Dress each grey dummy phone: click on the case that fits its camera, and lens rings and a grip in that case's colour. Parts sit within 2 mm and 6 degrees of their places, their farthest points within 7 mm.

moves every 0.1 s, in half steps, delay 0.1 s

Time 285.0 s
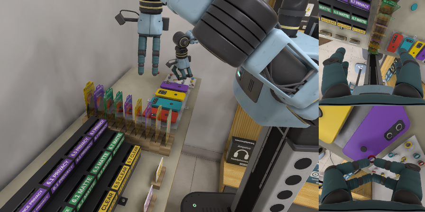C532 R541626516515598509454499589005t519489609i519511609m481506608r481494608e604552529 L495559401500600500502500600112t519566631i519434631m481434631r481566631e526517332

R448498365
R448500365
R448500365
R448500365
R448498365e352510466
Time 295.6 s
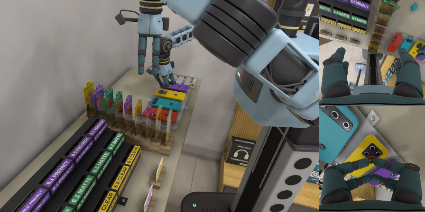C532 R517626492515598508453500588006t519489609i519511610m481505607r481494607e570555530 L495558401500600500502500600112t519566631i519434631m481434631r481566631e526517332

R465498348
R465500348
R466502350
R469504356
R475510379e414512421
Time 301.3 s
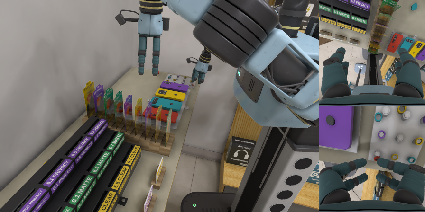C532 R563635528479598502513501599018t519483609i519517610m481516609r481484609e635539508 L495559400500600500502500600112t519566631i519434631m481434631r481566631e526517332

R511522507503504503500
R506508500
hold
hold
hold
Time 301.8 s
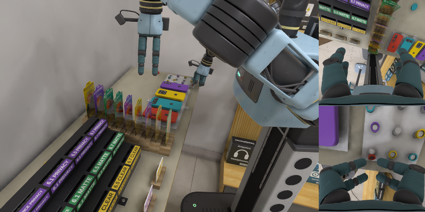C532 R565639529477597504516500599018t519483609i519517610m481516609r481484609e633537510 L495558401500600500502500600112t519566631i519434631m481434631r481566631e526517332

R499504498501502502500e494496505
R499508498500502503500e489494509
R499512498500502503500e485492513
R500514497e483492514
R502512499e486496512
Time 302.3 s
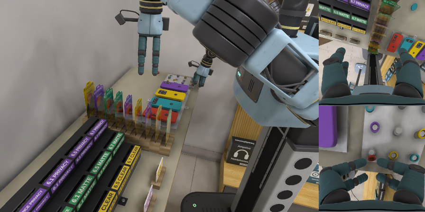C532 R564641529476597504517500599018t519483609i519517610m481516609r481484609e632536511 L495558401500600500502500600112t519566631i519434631m481434631r481566631e526517332

R502510499e489500509
hold
hold
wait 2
Rt500505499i500495499m500495500r500505500
Rt500505499
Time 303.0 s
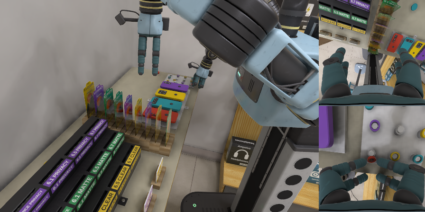C532 R564643530476597504517500599018t519483609i519517610m481516609r481484609e630535513 L495559401500600500502500600112t519566631i519434631m481434631r481566631e526517332

Rt500505500i500495499
Rt500505500i500495500m500495500r500505500
Ri500495500m500495500r500505500
Rt500499500i500498500m500495500
Ri500500499m500495500r500505500
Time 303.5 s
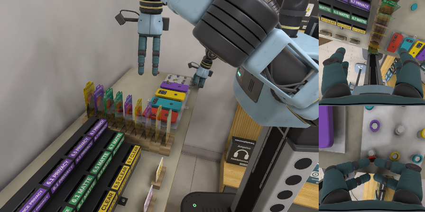C532 R564643530476597504517500599006t519489609i519512610m481510609r481490609e630535513 L495558400500600500502500600112t519566631i519434631m481434631r481566631e526517332

Rt500501500i500498499m500500499r500501500
Rt500505498i500494497m500496497r500504497
Rt500508495i500490494m500492493r500508493
Rt500509494i500487491m500489491r500510491
Ri500487490
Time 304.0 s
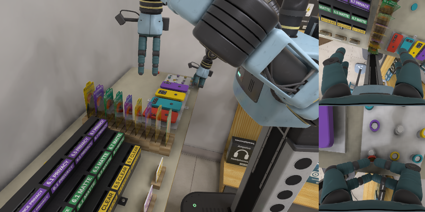C532 R564643530476597504517500599006t519490609i519511609m481506608r481494608e630535513 L495559401500600500502500600112t519566631i519434631m481434631r481566631e526517332

Ri500486490
Rm500491493
hold
hold
R500478497t500507495i500487491m500492494r500508494e496478495
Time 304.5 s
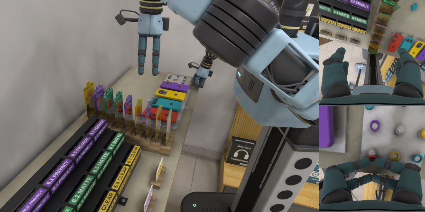C532 R564643530476597504517500599005t519490609i519511610m481505607r481495607e630535513 L495559400500600500502500600112t519566631i519434631m481434631r481566631e526517332

R498456494500498497500i500488492m500493495r500507495e492458491
R481432477500492494500t500505497i500490493m500495497r500505497
R462420456499484490500i500491493m500496497r500504497
R437432430500478487500
R420452413498476486500i500490492m500495496r500505496
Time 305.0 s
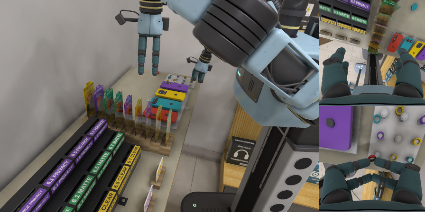C532 R560632526479598503512500599005t519490608i519512610m481506608r481494607e629529511 L495558400500600500502500600112t519566631i519434631m481434631r481566631e526517332

R409474399499474483500
R403486393500474484500
R405492389500474484500t500504498i500492494m500497498r500503498e389566576
R405494386501474486500t500502499i500495495m500499499r500501499e378578573
R407494385501476486500e360592561
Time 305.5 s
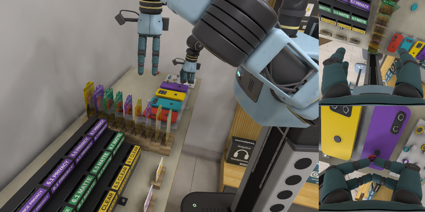C532 R542628506491600500494500600005t519490609i519511610m481506608r481494608e614533523 L495559401500600500502500600112t519566631i519434631m481434631r481566631e526517332

R408494384501476486500i500495496
R410494382501476486500
R413494380503474485500
R416494377504474486500
R418494373504474486500
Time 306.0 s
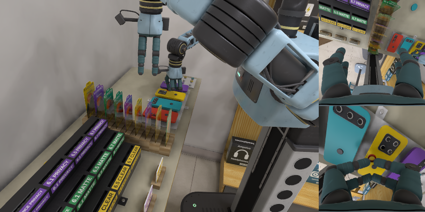C532 R524627483502600500478500597005t519490609i519511609m481506608r481493608e584553531 L495559401500600500502500600112t519566631i519434631m481434631r481566631e526517332

R419494372504474486500e330576437
R422496372504474486500e336556419
R426496374505474488500i500495497r500503499e350544405
R431500380507474489500t500504498i500494496m500497498r500503498
R444506398505480490500m500496497r500504497
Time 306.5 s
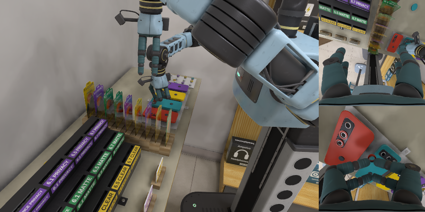C532 R510627461511599504463501593005t519490609i519511609m481506608r481494608e550568519 L495559401500600500502500600112t519566631i519434631m481434631r481566631e526517332

R459512422503484495500t500505497i500492495m500495497r500505497
R477512451m500495496r500505496
R489508475t500506496i500491494m500495496
Rt500505497i500492495m500496497r500504497
R500500497500500500500t500503498i500495497m500498499r500502499
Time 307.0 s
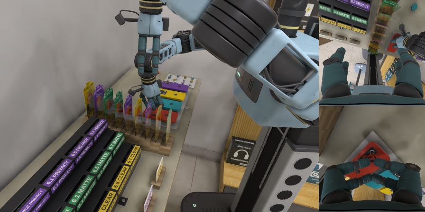C532 R501629447516598508453500588005t519490609i519511609m481506607r481494607e536572506 L495559400500600500502500600112t519566631i519434631m481434631r481566631e526517332

Ri500496497m500499499r500501499
hold
R502500499i500495497m500498499r500502499
R502510499t500504497i500494496m500496498r500503498
R503522500r500504498
R503526500i500493496
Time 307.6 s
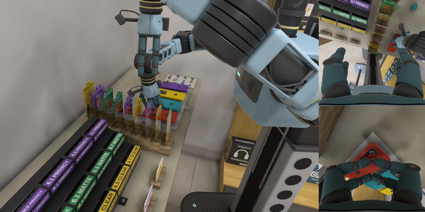C532 R501630447516598508453500588005t519490609i519511609m481506608r481494608e536573505 L495559400500600500502500600112t519566631i519434631m481434631r481566631e526517332

R503522500
R502518499
R502516499m500496497
R502520499
R503524500
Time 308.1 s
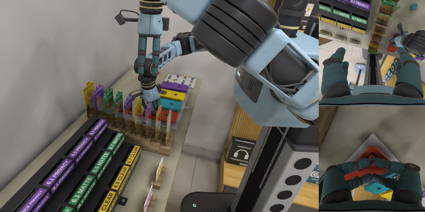C532 R501634447516598508453500588005t519490609i519511609m481506608r481494608e536574505 L495558400500600500502500600112t519566631i519434631m481434631r481566631e526517332

R503530500t500505497i500492495m500495496r500505496
R502534499t500506497i500491494m500494495r500506495
Ri500489494m500493494r500507494
R500526500t500507498i500488495m500492494r500508494
R500508500t500507497i500486494m500491493r500509493
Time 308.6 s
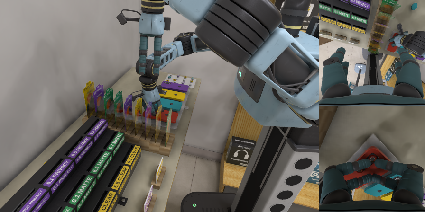C532 R501635447513599507454500589006t519491606i519513606m481506607r481494607e537575505 L496558400500600500502500600112t519566631i519434631m481434631r481566631e526517332

R500492500
R500488500
Rt500508496
hold
hold
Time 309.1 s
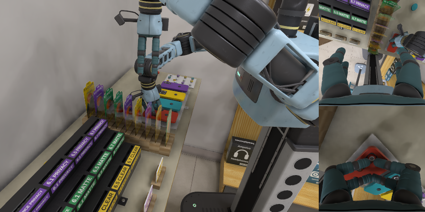C532 R501634447515599508453500588005t519489609i519511609m481505607r481495607e537575505 L495559401500600500502500600112t519566631i519434631m481434631r481566631e526517332

Rt500509493i500487490
hold
Rt500507495i500489493m500493495r500507495
R502498499t500502498i500496497m500498498r500502498
R502496499t500499500i500501500m500501500r500499500
R504482502t500497500i500504500m500503500r500497500
R508466512t500494500i500506500m500505500r500495500
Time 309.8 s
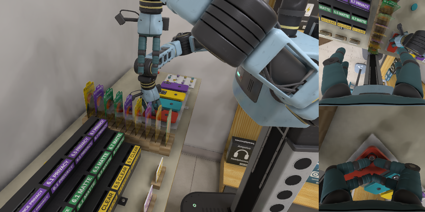C532 R501634447516598508453500588006t519489609i519511610m481507608r481493608e536574505 L495558400500600500502500600112t519566631i519434631m481434631r481566631e526517332

R516460544t500494500i500506500m500509501r500491501
R525468579i500503500
R533478609m500506501r500494501
R538488625500500500500
R542494632
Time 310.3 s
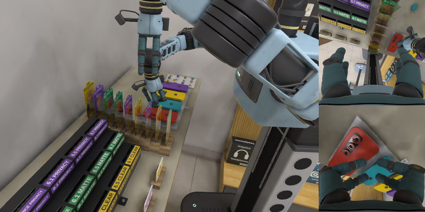C532 R505628460515599508453500588018t519483609i519517610m481515609r481484609e543570513 L495559400500600500502500600112t519566631i519434631m481434631r481566631e526517332

R543498634
R542498635
R542498635
R542498635
R543498634
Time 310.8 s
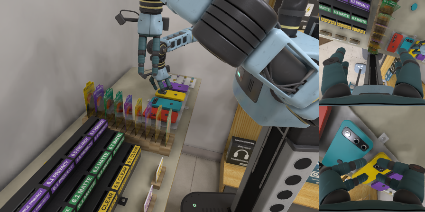C532 R513628487515599507453501588018t519483609i519517610m481516609r481484609e563563527 L495558401500600500502500600112t519566631i519434631m481434631r481566631e526517332

R543498634
R542498635
R542498635
R542498635
R542498635
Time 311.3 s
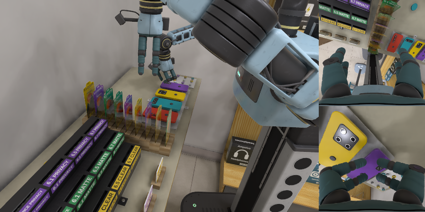C532 R521628514515599507453501588018t519483609i519517610m481516609r481484609e582554531 L495558401500600500502500600112t519566631i519434631m481434631r481566631e526517332

R542498635e552478500
R542502635
R542508632
R539526622
R536544606
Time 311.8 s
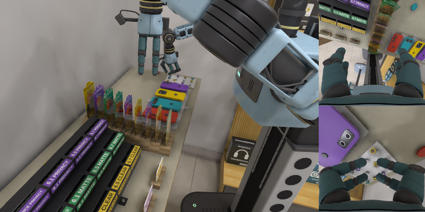C532 R529629541516599507453501588018t519483609i519517610m481516609r481484609e592549531 L495558401500600500502500600112t519566631i519434631m481434631r481566631e526517331

R525556576
R515558542
R507542518
hold
R503508500
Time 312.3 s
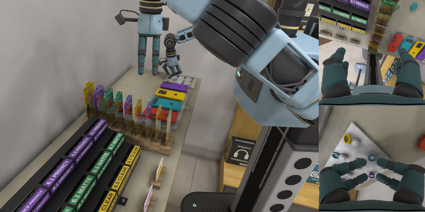C532 R532638553516598508453501588018t519483609i519517610m481516609r481484609e590550531 L495559401500600500502500600112t519566631i519434631m481434631r481566631e526517331

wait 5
R502498496
hold
R500498497
hold
hold
R502500499t500505499i500494499m500495500r500505500
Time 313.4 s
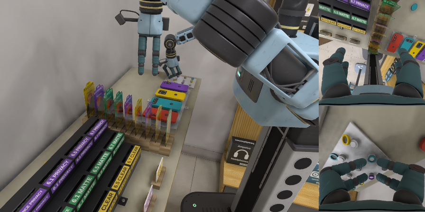C532 R532639553516598508453500588018t519483609i519517610m481516609r481484609e590550531 L495559401500600500502500600112t519566631i519434631m481434631r481566631e526517331

R502504499
Rt500505500
Rt500505500i500495500m500495500r500505500
Rt500500501i500500501m500495500r500505500
Rt500499500
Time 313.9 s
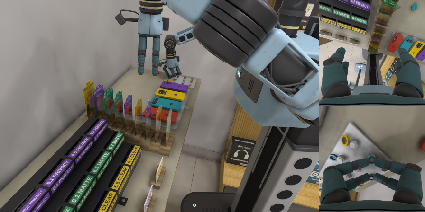C532 R532640553515598508453500588007t519488609i519512609m481511609r481489609e590550531 L495558400500600500502500600112t519566631i519434631m481434631r481566631e526517331

Ri500501500m500495500r500505500
Rt500501500i500499500m500500499r500500499
Rt500504498i500495497m500497497r500503497
hold
hold
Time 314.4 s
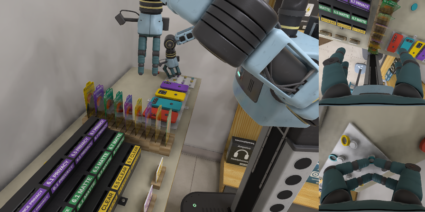C532 R532640553515598508453500588006t519488609i519511609m481507608r481493608e590550531 L495559400500600500502500600112t519566631i519434631m481434631r481566631e526517332

Ri500495497
R504498499t500504498i500494497m500497498r500503498
R503482497m500496498r500504498
R502460493t500505497i500493495m500496497
R496436474i500492495m500495497r500505497
R487424448t500505497i500491494
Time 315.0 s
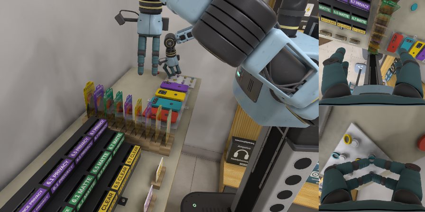C532 R532637553515598508453500588006t519489609i519511609m481506607r481494607e591550531 L495559401500600500502500600112t519566631i519434631m481434631r481566631e526517332

R478436416t500506496m500494496r500506496
R470456391
R464476375
R464488368t500505497r500505497
R462494364m500495497
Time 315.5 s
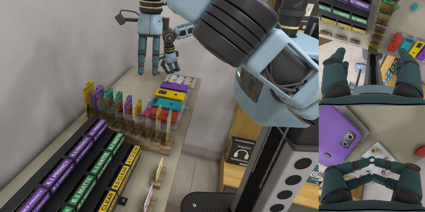C532 R527627535515598509453499588006t519489609i519511609m481506607r481494607e592548531 L495559400500600500502500600112t519566631i519434631m481434631r481566631e526517332

R464496362
R464498362i500491493
R464498362
R462498364
R462498364
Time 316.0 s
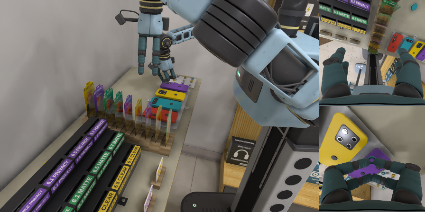C532 R519626508516598509453500588006t519489609i519511609m481506607r481494607e581554531 L495558401500600500502500600112t519566631i519434631m481434631r481566631e526517332

R462498364e408542479
R462498364
R465500367
R466504374
R474510396
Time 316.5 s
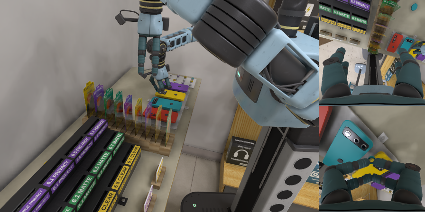C532 R511627481516598509453500588006t519489609i519511609m481506607r481494607e563563527 L495559401500600500502500600112t519566631i519434631m481434631r481566631e526517332

R481514422
R490512451
hold
hold
hold
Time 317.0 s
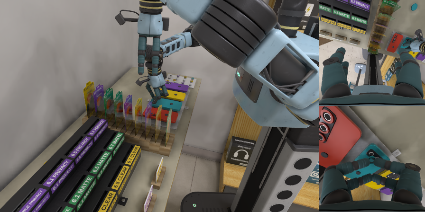C532 R508629469516598508453500588006t519489609i519511609m481506607r481494607e551568520 L495559401500600500502500600112t519566631i519434631m481434631r481566631e526517332

hold
R502510499t500506496i500489492m500494495r500506495
R502522499t500508495i500487489m500491493r500509493
R503526497
R503524497i500486489m500491493r500509493
R504518499
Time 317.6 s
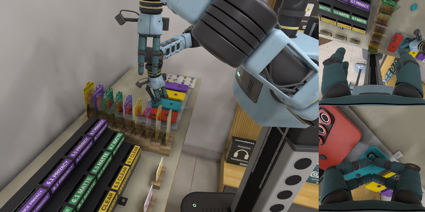C532 R507631469516598508453500588006t519489609i519511609m481505607r481495607e551569520 L495559401500600500502500600112t519566631i519434631m481434631r481566631e526517332

R502516499t500508494
R502520499
R502524499
R502530499
R502532499i500487491
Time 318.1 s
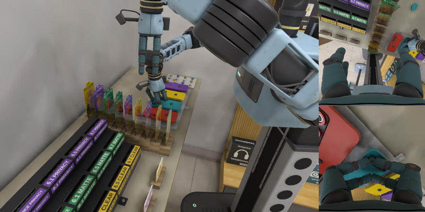C532 R508634469515599508453500589006t519489608i519511609m481505607r481495607e551570520 L496558400500600500502500600112t519566631i519434631m481434631r481566631e526517332

hold
R502526499
R500508500
R500492500
R500488500
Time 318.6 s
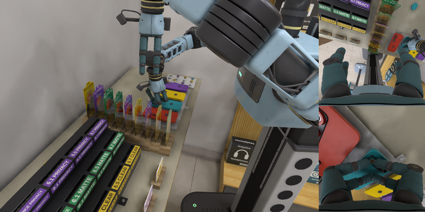C532 R508635469513599507454500589007t519489606i519512606m481505607r481495607e552570520 L496558400500600500502500600112t519566631i519434631m481434631r481566631e526517332

hold
R502492499502500499500
hold
Rt500509493i500487490
hold
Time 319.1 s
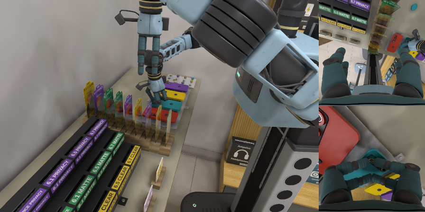C532 R508634469515599508453500588006t519489609i519511609m481505607r481495607e552570520 L495559401500600500502500600112t519566631i519434631m481434631r481566631e526517332

Rt500507495i500490492m500493495r500507495
R502496496t500503498i500496497m500498498r500502498
R503496497t500499500i500501500m500501500r500499500
R504480502t500496500i500504500m500503500r500497500
R512464511t500494500i500506500m500505500r500495500
R531462539m500509501r500491501
R553468571t500498500
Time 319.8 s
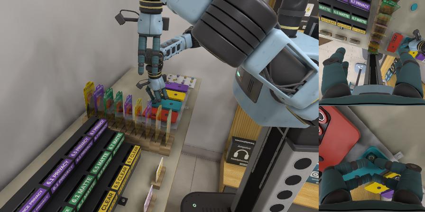C532 R508632469515599508453500588012t519485609i519514609m481508607r481492608e552569520 L495558400500600500502500600112t519566631i519434631m481434631r481566631e526517332

R572480596m500506501r500494501
R582490609
R586496616
R586498616
R587498618
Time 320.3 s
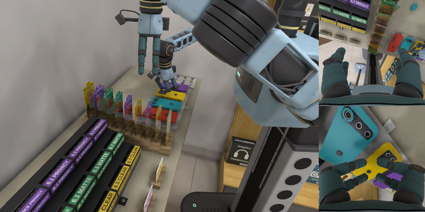C532 R521628487514599508453500588017t519483609i519517610m481516609r481484609e572559530 L495558401500600500502500600112t519566631i519434631m481434631r481566631e526517332

R587498618
R587498618e618434491
R587498618e613440482
R587498618
R589498619
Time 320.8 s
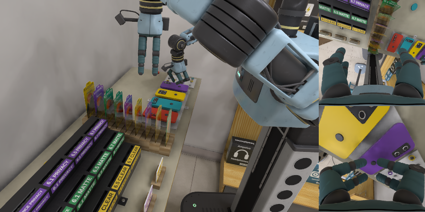C532 R537628511515599508453500588017t519483609i519517610m481516609r481484609e597545530 L495558401500600500502500600112t519566631i519434631m481434631r481566631e526517332

R589498619
R589498619
R587500618e558472469
R586506616
R582524609
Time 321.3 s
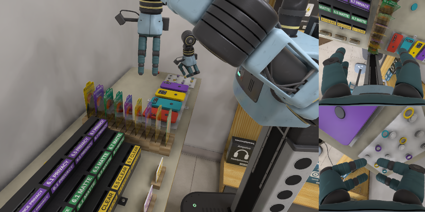C532 R554628535515599508453500588017t519483609i519517610m481516609r481484609e613536524 L495559401500600500502500600112t519566631i519434631m481434631r481566631e526517332

R572544596
R553556568
R531560539
R514544517
R507524505
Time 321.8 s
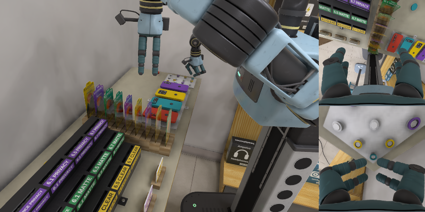C532 R567636553515599507453500588017t519483609i519517610m481516609r481484609e615536523 L495558401500600500502500600112t519566631i519434631m481434631r481566631e526517332

hold
hold
hold
hold
R502502499t500505500i500494499m500495500r500505500
R502504499
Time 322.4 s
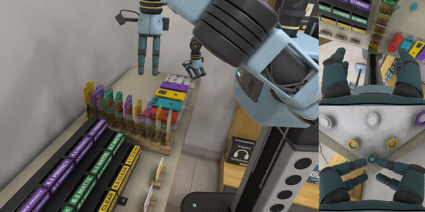C532 R568639554515598508453500588017t519483609i519517610m481516609r481484609e613537524 L495558401500600500502500600112t519566631i519434631m481434631r481566631e526517332

Rt500505500
Rt500505500i500495500m500495500r500505500
R502500499t500499500i500501500m500495500r500505500
Rt500499500
Rm500495500r500505500
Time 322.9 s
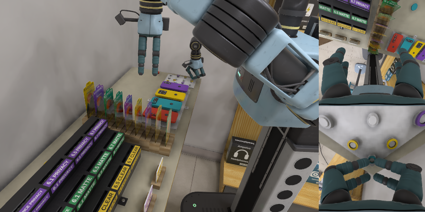C532 R568640554515599508453500588008t519488610i519513610m481510609r481490609e613537524 L495558400500600500502500600112t519566631i519434631m481434631r481566631e526517332

Rt500501500i500499500m500500499r500500499
Rt500503499i500495498m500497498r500503498
Rt500503498
hold
Rt500503499i500496498m500497498r500503498
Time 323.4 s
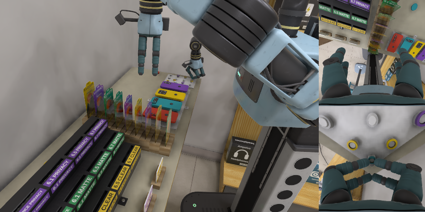C532 R568640554515599508453500588006t519489608i519511608m481507608r481493608e613537524 L495559400500600500502500600112t519566631i519434631m481434631r481566631e526517332

Rt500503499
Ri500495497m500496497r500504497
R502498499t500504498i500494497
R502482499i500493496m500495497r500505497
R499462496t500505497m500495496r500505496e518494490
R487438479i500492495m500494496r500506496
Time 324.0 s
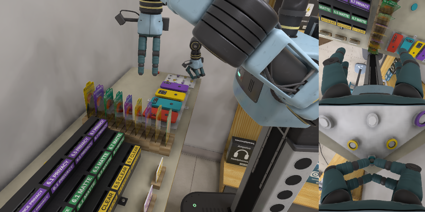C532 R568639554515599508453500588006t519489609i519511609m481506608r481494608e613537524 L495559401500600500502500600112t519566631i519434631m481434631r481566631e526517332

R472426455
R452436428
R436454407
R425476393e473514518
R422488387
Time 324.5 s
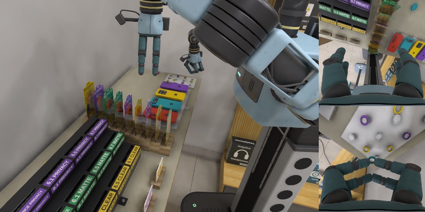C532 R561628545515598509453499588006t519489609i519511609m481506607r481494607e616534522 L495558400500600500502500600112t519566631i519434631m481434631r481566631e526517332

R421494386
R423496385
R421498383
R420498384
R420498384
